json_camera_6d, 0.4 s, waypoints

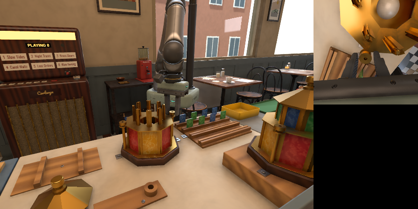R 62 27 648, 2 95 32, -84 -16 52, 31. Base. Camera 362, -2 -95 -32
{"arm": {"position": [0.062, 0.027, 0.648], "rotation": [-0.541, 0.277, -0.794, -0.841, -0.160, 0.517], "gripper": 0.031}, "base": [0.000, 0.000, 0.000]}

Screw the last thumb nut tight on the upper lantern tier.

{"arm": {"position": [0.062, 0.027, 0.648], "rotation": [-0.496, 0.285, -0.820, -0.868, -0.145, 0.475], "gripper": 0.031}, "base": [0.000, 0.000, 0.000]}
